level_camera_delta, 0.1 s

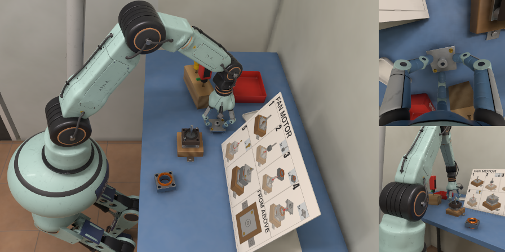R 171 963 898, 0 100 -2, -79 2 61, 45, tips 0 -28 147, 29 16 147, -26 15 147. Base. Camera 998, 5 74 67, 100 -7 0

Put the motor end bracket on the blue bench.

R495470495501509500542t500478500i516509500m480511499 B500500500
